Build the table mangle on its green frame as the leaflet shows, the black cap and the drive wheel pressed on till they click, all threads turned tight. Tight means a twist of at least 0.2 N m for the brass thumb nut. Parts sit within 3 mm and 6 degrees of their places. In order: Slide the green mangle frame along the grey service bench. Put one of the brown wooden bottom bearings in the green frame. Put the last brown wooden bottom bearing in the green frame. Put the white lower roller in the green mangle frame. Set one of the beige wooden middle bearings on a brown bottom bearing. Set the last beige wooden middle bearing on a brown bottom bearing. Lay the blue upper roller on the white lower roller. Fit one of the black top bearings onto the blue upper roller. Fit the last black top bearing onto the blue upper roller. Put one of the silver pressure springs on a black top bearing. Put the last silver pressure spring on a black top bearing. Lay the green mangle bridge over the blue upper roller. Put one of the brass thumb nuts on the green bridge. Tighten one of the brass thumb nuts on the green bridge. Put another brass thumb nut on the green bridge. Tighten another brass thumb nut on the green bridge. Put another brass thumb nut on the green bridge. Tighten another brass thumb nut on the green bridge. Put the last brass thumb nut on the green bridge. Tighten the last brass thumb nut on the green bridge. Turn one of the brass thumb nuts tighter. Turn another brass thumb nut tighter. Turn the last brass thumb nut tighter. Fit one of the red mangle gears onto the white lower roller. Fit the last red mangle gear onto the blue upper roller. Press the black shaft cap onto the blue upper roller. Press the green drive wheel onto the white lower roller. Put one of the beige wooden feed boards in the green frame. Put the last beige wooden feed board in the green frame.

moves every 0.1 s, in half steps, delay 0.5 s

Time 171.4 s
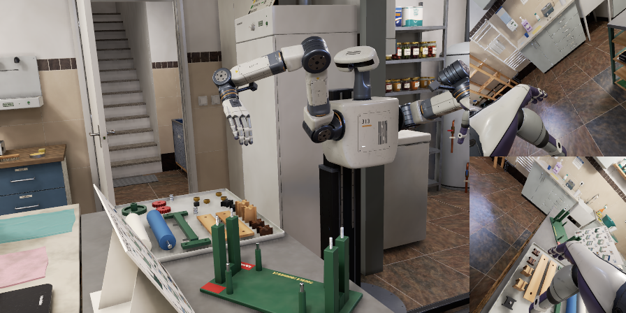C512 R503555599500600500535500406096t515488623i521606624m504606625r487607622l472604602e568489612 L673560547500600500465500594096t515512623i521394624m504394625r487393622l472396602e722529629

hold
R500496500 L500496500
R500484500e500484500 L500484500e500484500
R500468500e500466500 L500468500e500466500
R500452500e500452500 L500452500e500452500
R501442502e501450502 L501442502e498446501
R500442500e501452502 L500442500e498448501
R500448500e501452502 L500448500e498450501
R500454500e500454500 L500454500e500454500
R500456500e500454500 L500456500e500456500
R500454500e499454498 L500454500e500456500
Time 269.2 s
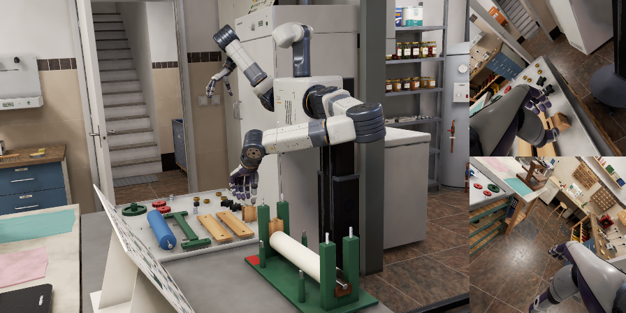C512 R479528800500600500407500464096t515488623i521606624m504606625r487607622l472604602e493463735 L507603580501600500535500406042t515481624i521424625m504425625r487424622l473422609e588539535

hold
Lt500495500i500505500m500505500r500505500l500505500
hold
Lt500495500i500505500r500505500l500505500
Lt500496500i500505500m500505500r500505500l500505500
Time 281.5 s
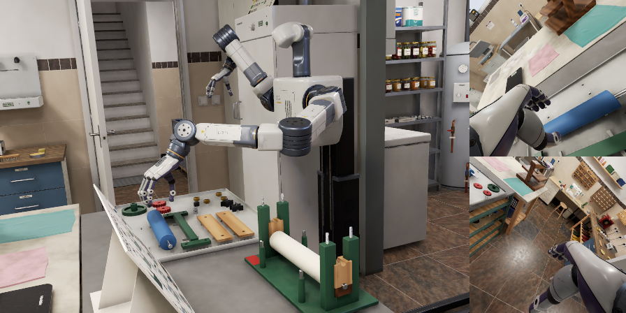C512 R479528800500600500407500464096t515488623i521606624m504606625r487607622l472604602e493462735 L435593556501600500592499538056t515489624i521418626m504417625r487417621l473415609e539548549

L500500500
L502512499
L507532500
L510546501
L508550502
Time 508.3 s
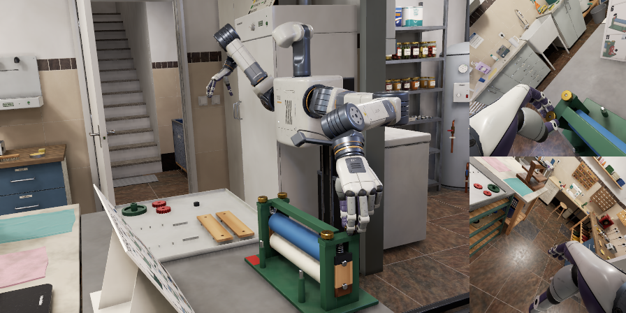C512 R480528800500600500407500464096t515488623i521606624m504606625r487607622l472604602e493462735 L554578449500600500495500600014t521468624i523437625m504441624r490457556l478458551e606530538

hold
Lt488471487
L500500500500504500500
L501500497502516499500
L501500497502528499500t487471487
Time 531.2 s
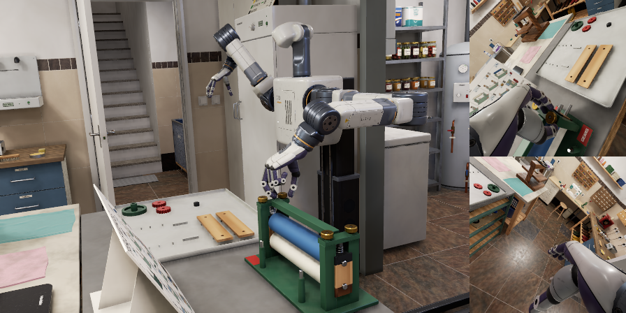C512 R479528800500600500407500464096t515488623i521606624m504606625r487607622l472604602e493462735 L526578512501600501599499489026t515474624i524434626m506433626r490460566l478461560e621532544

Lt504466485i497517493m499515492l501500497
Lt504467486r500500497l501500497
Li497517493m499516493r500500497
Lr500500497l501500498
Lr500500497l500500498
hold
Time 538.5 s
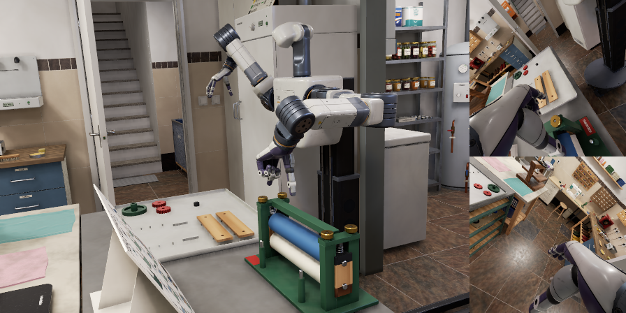C512 R480528800500600500407500464096t515488623i521606624m504606625r487607622l472604602e493462735 L524573514502600501545500411064t515506624i515398625m506457574r490460566l479461560e597530536

L382494612512474489500t500499500i500501500
L382506612514472488500e408492509
L384516611514472488500
L384526611513472490500
L384536611513472490500
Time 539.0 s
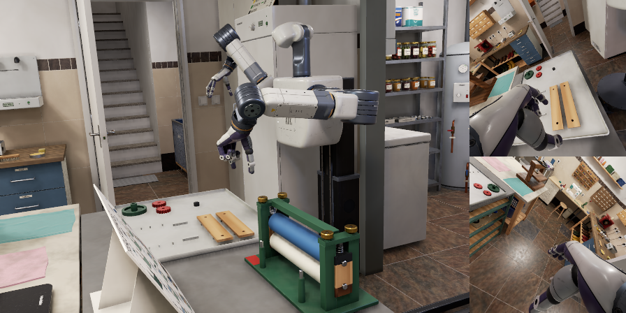C512 R479528800500600500407500464096t515488623i521606624m504606625r487607622l472604602e493462735 L498564540512599509561500421044t515494624i515413625m506457574r490460566l479461560e584527535

L388546606514474492500e402514531
L389554603514474492500e402516538
L392564601514474492500e405522543
L394574600515474494500e409536550
L397580598513476495500e413542557
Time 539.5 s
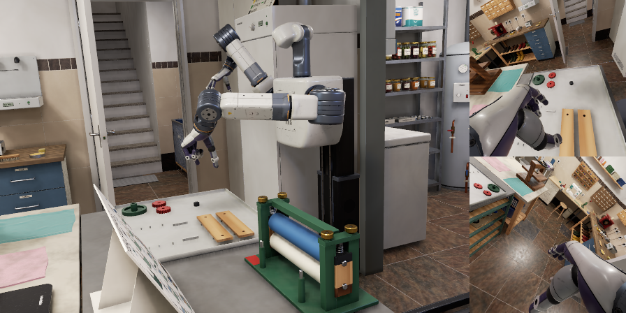C512 R479528800500600500407500464096t515488623i521606624m504606625r487607622l472604602e493462735 L471567567519596523577500437043t515493624i515414625m506457574r490460566l479461560e562527538

L403586592513476495500e412548564
L416588578511480496500e428550564
L432588562508482498500e442552559
L460582535504490500500e468548541
L483572514e483542526
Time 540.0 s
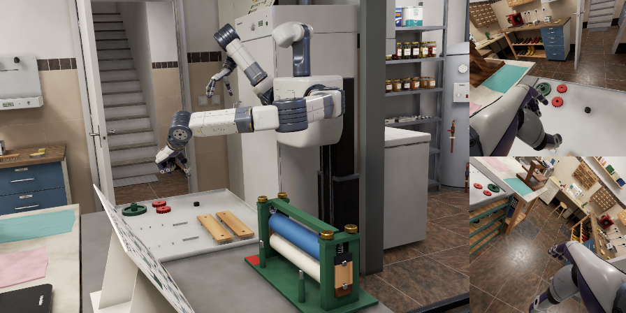C512 R479528800500600500407500464096t515488623i521606624m504606625r487607622l472604602e493462735 L447579591520591536588499452043t515493624i515414625m506457574r490460566l479461560e538531547

L496546498501498502500
hold
L501504497
hold
hold
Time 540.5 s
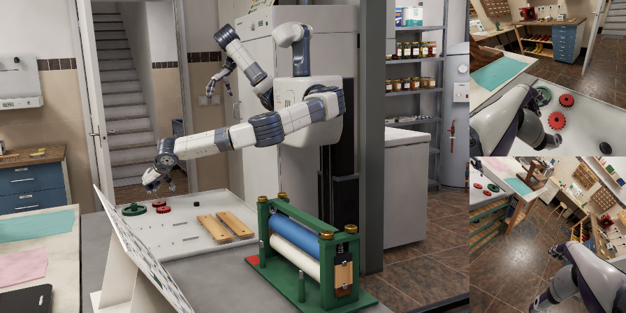C512 R479528800500600500407500464096t515488623i521606624m504606625r487607622l472604602e493462735 L429600609518586547594499465043t515493624i515414625m506457574r490460566l479461560e522543562

L494520517
L488538532
L487550537498500501500
L490548527
L495546515
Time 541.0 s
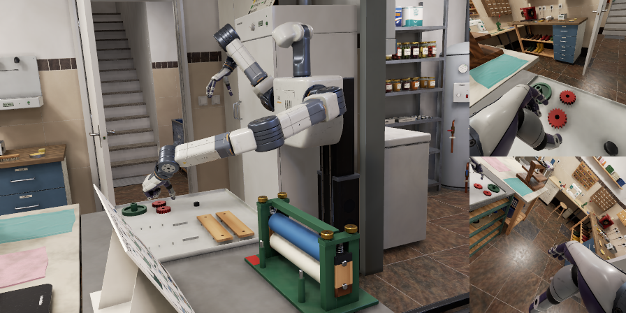C512 R479528800500600500407500464096t515488623i521606624m504606625r487607622l472604602e493462735 L429604609517586547594500466043t515493624i515414625m506457574r490460566l479461560e521546563

L499544505
L500528500
hold
L500502500
hold
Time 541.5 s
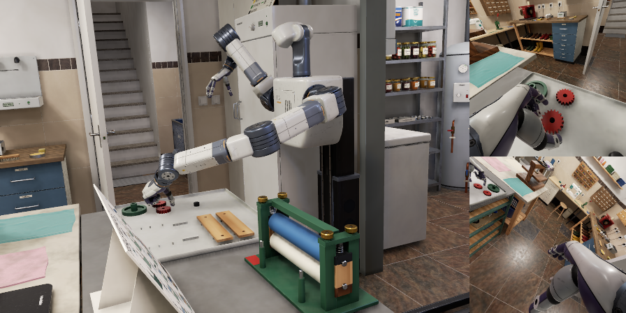C512 R479528800500600500407500464096t515488623i521606624m504606625r487607622l472604602e493462735 L426613615517587547594500466043t515493624i515414625m506457574r490460566l479461560e518551568

hold
Lt499496500i500505500
hold
L500502500t499496500i500505500
Lt499496500i500505500
Lt499496500i500505500
Lt499501500i500505500
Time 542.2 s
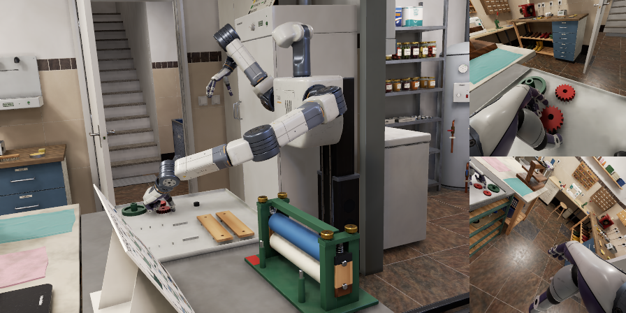C512 R479528800500600500407500464096t515488623i521606624m504606625r487607622l472604602e493462735 L426618615517587546594500466043t516493624i515414625m506457574r490460566l479461560e518555570

Li500505500
Li500505500
Lt499501500i500505500
Lt499496500i500503500
Lt500488499i501510498m500499498r500500498l500499498
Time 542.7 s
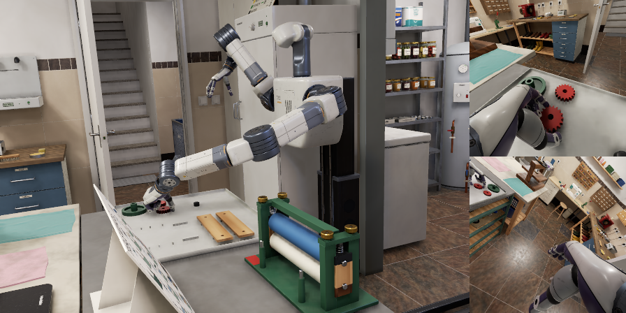C512 R480528800500600500407500464096t515488623i521606624m504606625r487607622l472604602e493462735 L426618615517587546594500466035t516490624i515422625m506457574r490460566l479461560e518555570

Lt500480498i501516496m500500497r500500497l501500497
Lt500480497i502517495m500500497l501500497
Lt500479497i502518496m500500497r500500497l501499497
Li502518496m500500497r500500497l501499497
Lm500500497
Lt500479496i502518495m500500497r500500497l500500498
Lm500500497l500500498
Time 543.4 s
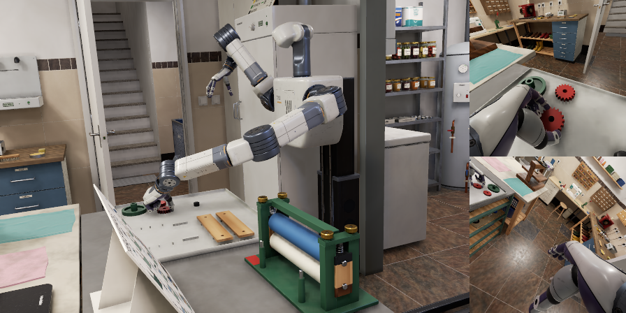C512 R480528800500600500407500464096t515488623i521606624m504606625r487607622l472604602e493462735 L426618615517587547594500466028t517486624i516430625m506456572r490460564l479461558e518555570

hold
L500496500m500500497r500499498l500499498
L504464495497498499500e502466480
L513430486492498498500t500482497i502515496m500499498r500499498e517434461
L544418456474494499500t501485498i502513497r500499499l500499499e536398431
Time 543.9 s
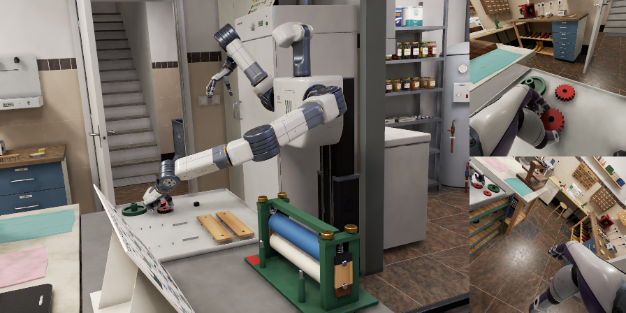C512 R480528800500600500407500464096t515488623i521606624m504606625r487607622l472604602e493462735 L426618615517587546594500466027t516485624i515431625m506457567r490460559l479460554e518555570

L581436428456492495500t501483497i502516496m500499499e560376419
Re500500500 L606452407445490492500t501481496i502518495r499499499e568362426
L612462401441490490500t501480497i502519495r499499499e569364447
L611476400440490488500r500498499e562388464
L611480400439490486500t502480497e563422469
L610488398439488482500e563458469
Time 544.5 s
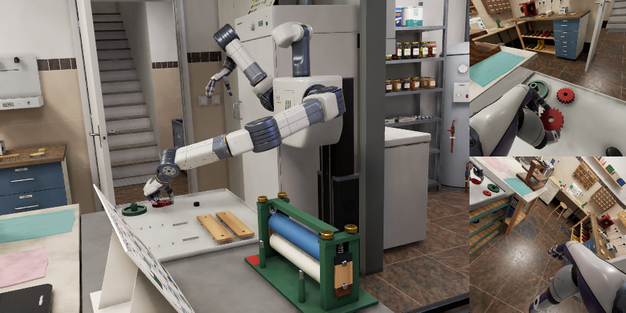C512 R479528800500600500407500464096t515488623i521606624m504606625r487607622l472604602e493462735 L429609612517590540595497468027t515485624i515430625m506456563r490459557l478459552e521544563

L611494397439488482500e556486470
L609500396440488479500e551502473
L608506394439490478500e545516474
L608514394439488475500e540530477
L606520395441488474500e535538480
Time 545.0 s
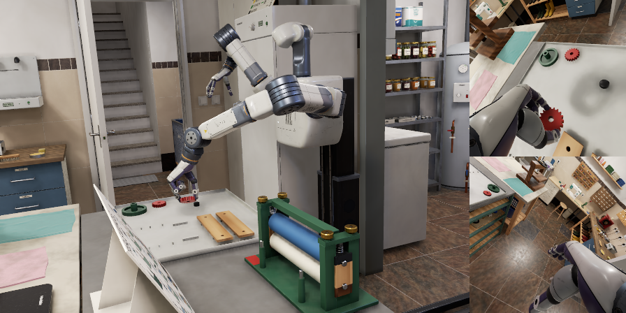C512 R479528800500600500407500464096t515488623i521606624m504606625r487607622l472604602e493462735 L455601587521598497596479482027t515484624i515430625m506455563r490457556l478458551e537516550

L608528394442488471500e533548481
L606532395444488470500e536558482
Re500500500 L596532401452490472500e533554486
L580528410461492476500
Re497492499 L557514423478496485500e540524489
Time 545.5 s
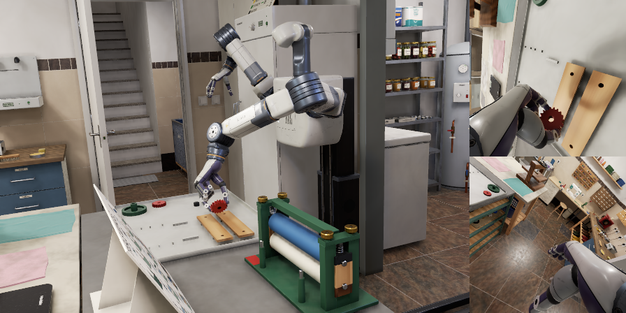C512 R479528800500600500407500464096t515488623i521606624m504606625r487607622l472604602e493461735 L482601561538581455592461507027t516484624i515430625m506455563r490457556l478458551e550517542

L541510439489498493500e546522487
L520502463t499481496e536516491
hold
hold
L498498501
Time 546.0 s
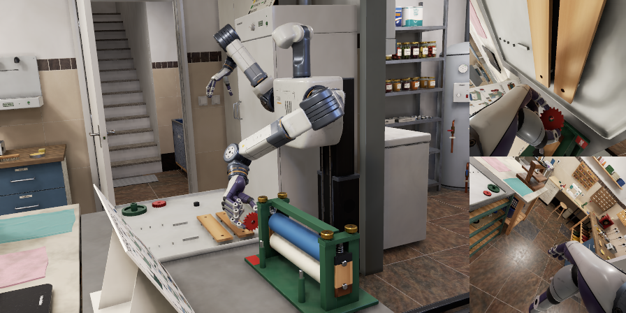C512 R479528800500600500407500464096t515488623i521606624m504606625r487607622l472604602e493462735 L506606536556548433581452532027t516484624i515430625m506455563r490457556l478458551e559528538

hold
hold
hold
L497500499499502498500
L495502499496502498500
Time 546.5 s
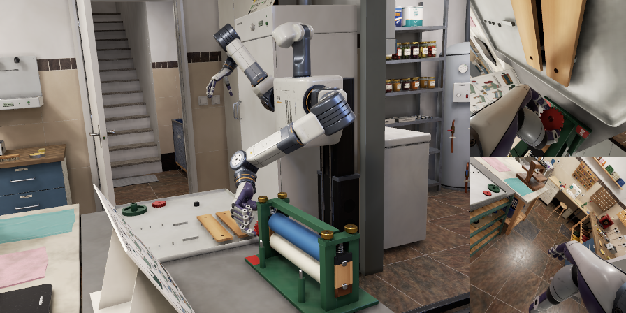C512 R480528800500600500407500464096t515488623i521606624m504606625r487607622l472604602e493462735 L511607527558543431579451536027t515484624i515430625m506455563r490457556l478458551e566531537

L497502495496502498500
L501502490
L505500488
L506500487
L506498490
L505498488
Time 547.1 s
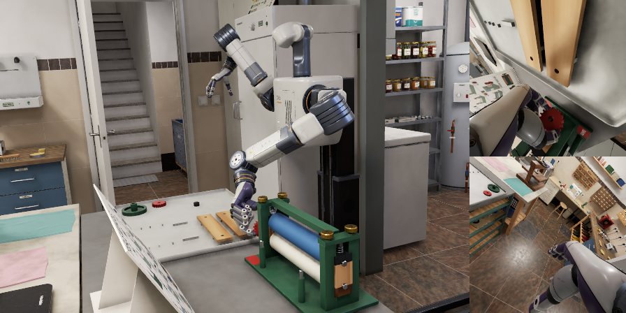C512 R479528800500600500407500464096t515488623i521606624m504606625r487607622l472604602e493462735 L511607527558542430579450535027t515484624i515430625m506455563r490457556l478458551e565531537

L505498488
L506500487
L506500487
L506498487
L506498490
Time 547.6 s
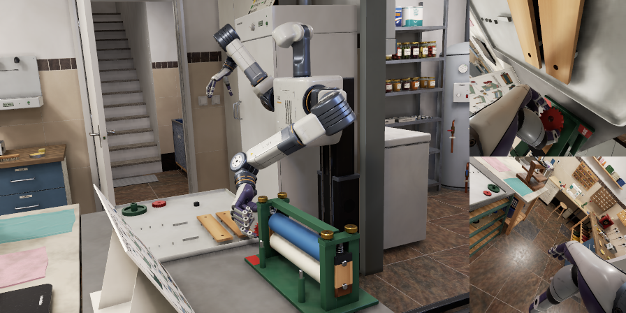C512 R479528800500600500407500464096t515488623i521606624m504606625r487607622l472604602e493462735 L512607525558541430579450535027t515484624i515430625m506455563r490457556l478458551e566531536

L506498490
L505498488
L505498488
L505498488
L506498490
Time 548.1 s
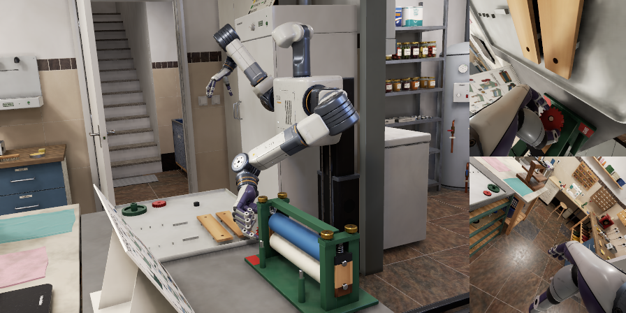C512 R479528800500600500407500464096t515488623i521606624m504606625r487607622l472604602e493462735 L513608522558541430579450535026t515484624i515429625m506455563r490457556l478458551e569531536

L506498490
L505498488
L506498487
L506498487e514508501
L506498490e513510499
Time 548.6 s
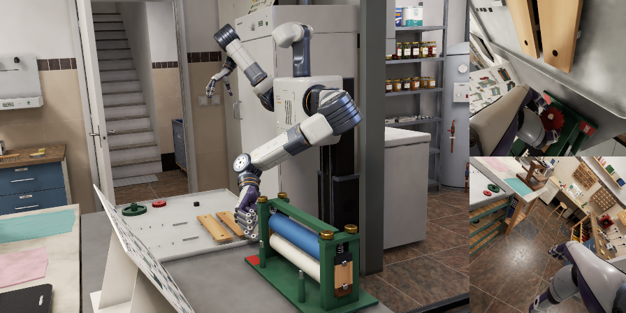C512 R479528800500600500407500464096t515488623i521606624m504606625r487607622l472604602e493462735 L514608519558541430579450535026t515484624i515429625m506455563r490457556l478458551e571531536

L504498491
hold
hold
hold
L502498499
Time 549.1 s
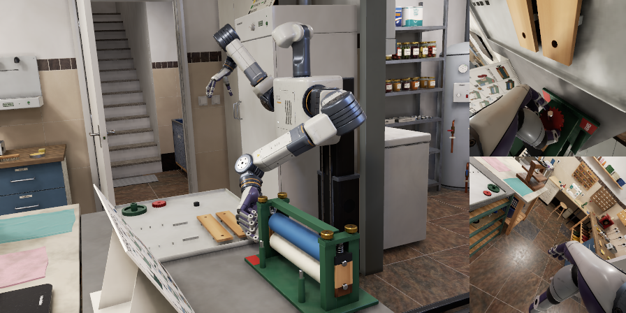C512 R479528800500600500407500464096t515488623i521606624m504606625r487607622l472604602e493462735 L515607516558541430579450535026t516484624i515429625m506455563r490457556l478458551e573532535

Lt500485498i502517496
Lt500494500i501506499
Lt500501500i500499500
Lt500503500i500497500
Lt500505500i500496500
Lt499509500i500488500m500501505r500501502l500500502
Lt499504500m500500506r500502506l501502505
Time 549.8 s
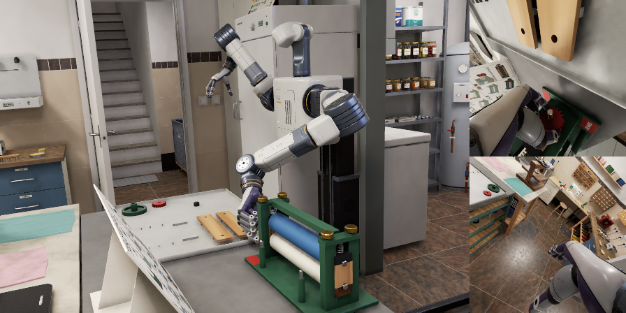C512 R479528800500600500407500464096t515488623i521606624m504606625r487607622l472604602e493462735 L516607515557541429579450535026t516484624i515429625m506455563r490457556l478458551e575533535

Lt499501500i500493500m500500506r500502504l500502503
L498500504i500499500m500500506r500502506l501502505
L482494529m500501505r500501505l500501504
L460484560503500501500t500502500i500498500m500501504
L439470586511500507500m500500502
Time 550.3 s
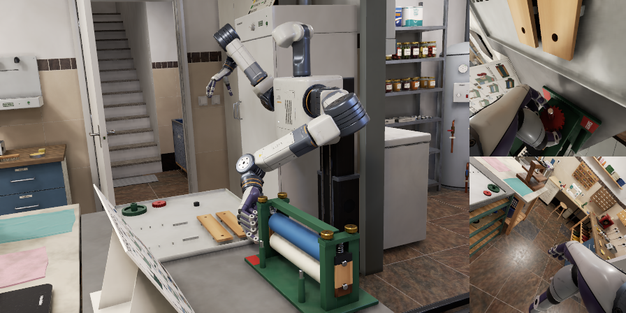C512 R479528800500600500407500464096t515488623i521606624m504606625r487607622l472604602e493462735 L516607515558541429579450536035t516489625i515423626m506456564r490457556l478458551e575532535

L423460599524500514500r500500501l500500501
Re502500499 L414454607534498520500e449480511
L410454609541498523500e445480513
Re501496502 L406456609543498526500e448480514
L406460609544498525500e449488515
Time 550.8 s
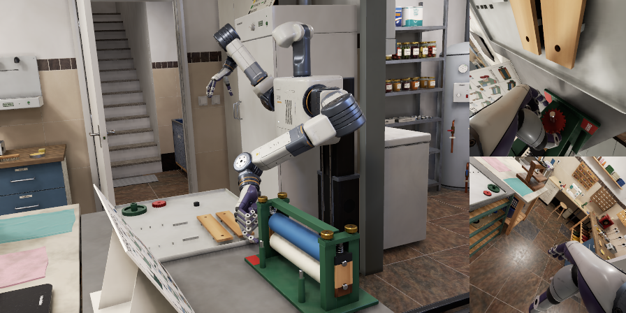C512 R480528800500600500407500464096t515488623i521606624m504606625r487607622l472604602e493462735 L513606520557542430579450535039t515491625i515416626m506457573r490460565l478461558e571533536

L406466609546498524500e452490516
L406470609546498524500
L405476608546498524500
L406478609546498524500
L406486609546498524500
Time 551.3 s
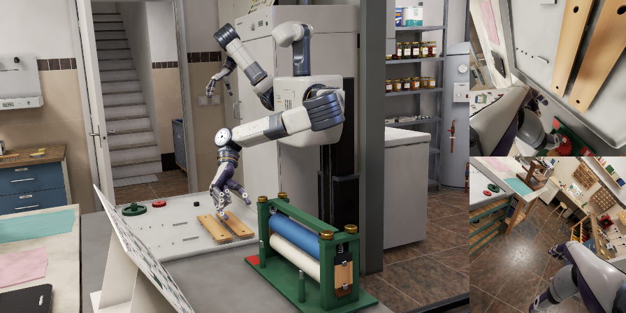C512 R479528800500600500407500464096t515488623i521606624m504606625r487607622l472604602e493461735 L493597545549567445586455523042t515492624i515414626m506456574r490460566l478461559e559529538

L406492609546496524500e448518525
L406498609548496523500
L406502609548498523500
L405510608548498523500
L407516607546498524500
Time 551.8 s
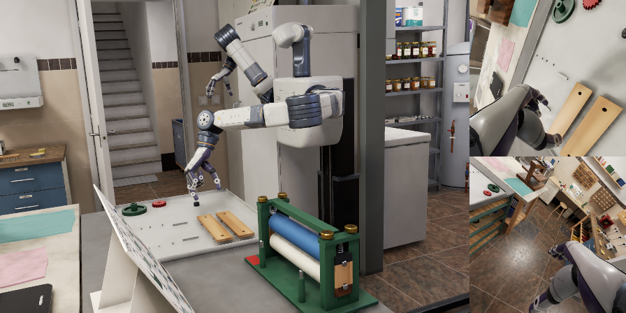C512 R479528800500600500407500464096t515488623i521606624m504606625r487607622l472604602e494462735 L470591573534591476594467510042t515492624i515414626m506456574r490460566l478461559e546529543

L407520607547496521500e451554547
L409526603545498522500e451554551
L420536590539498519500
L438548573532498516500
L462556543519498510500
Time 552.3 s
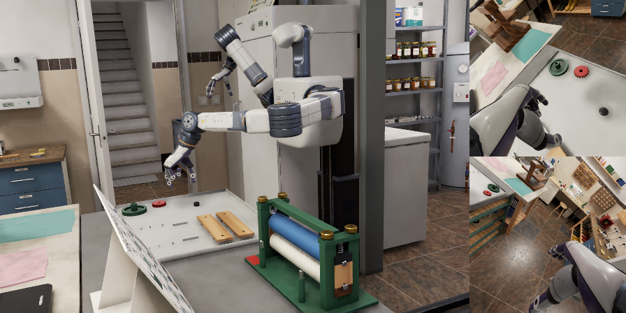C512 R479528800500600500407500464096t515488623i521606624m504606625r487607622l472604602e494462735 L446590601517598514598483502042t515492624i515414626m506456574r490460566l478461559e533536551

L484560516
L498544501
hold
hold
hold
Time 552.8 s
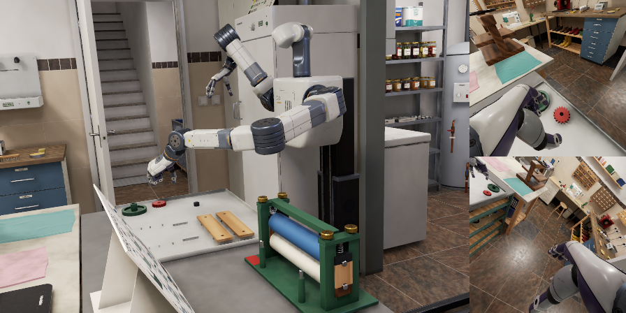C512 R479528800500600500407500464096t515488623i521606624m504606625r487607622l472604602e493462735 L426596626502588547600497500042t515492624i515414626m506456574r490460566l478461559e522550563

hold
hold
L486520512
L475538526501500502500
L474550531
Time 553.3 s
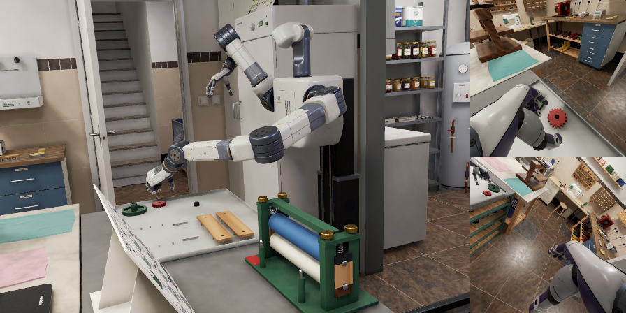C512 R479528800500600500407500464096t515488623i521606624m504606625r487607622l472604602e494462735 L424605629500587550600500500042t515492624i515414626m506456574r490460566l478461559e521555566

L481548523
L490546510
L498540504
L500528500
hold
hold
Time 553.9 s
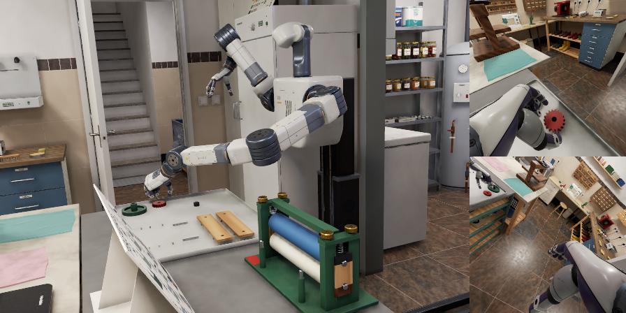C512 R479528800500600500407500464096t515488623i521606624m504606625r487607622l472604602e494462735 L420610632500587550600500500042t515492624i515414626m506456574r490460566l478461559e519559571

hold
Lt500495500i500504500
hold
Li500504500
Lt499496500i500505500
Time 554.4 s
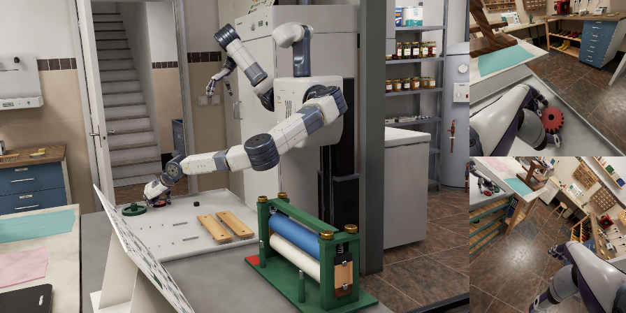C512 R480528800500600500407500464096t515488623i521606624m504606625r487607622l472604602e494462735 L419618634500587550600500500043t515493624i515414626m506456574r490460566l478461559e518563575

Lt499496500
Li500505500
Lt499496500i500505500
Lt499496500i500505500
Lt499496500i500506500
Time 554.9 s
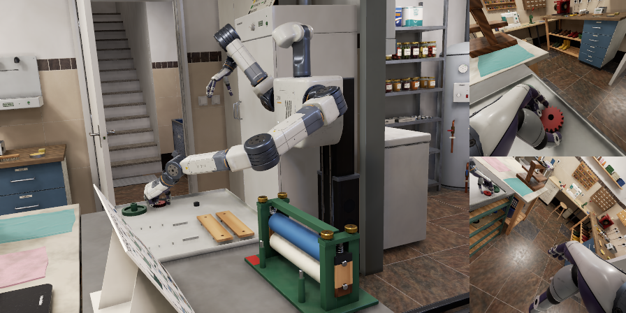C512 R480528800500600500407500464096t515488623i521606624m504606625r487607622l472604602e494462735 L419618634500587550600500500038t516490624i515418626m506456574r490460566l478461559e518563575

Lt499496500i500503500
Lt499495500i500500499
Lt499500500i500502500
Lt500492499i501510499m500500499
Lt500485498i502518497m500500497r500500497l501500497
Lt500479496i502522495
